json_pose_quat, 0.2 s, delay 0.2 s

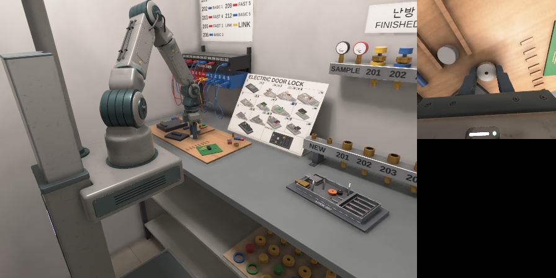R 458 211 26, 1 0 -100, -36 -93 0, 34. Base. Camera -220 -750 511, 57 72 -40, 77 -64 -5
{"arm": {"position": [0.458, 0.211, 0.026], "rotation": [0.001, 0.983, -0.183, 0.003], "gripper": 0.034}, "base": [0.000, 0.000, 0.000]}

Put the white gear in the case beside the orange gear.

{"arm": {"position": [0.463, 0.150, 0.064], "rotation": [0.000, 0.993, -0.119, 0.000], "gripper": 0.028}}
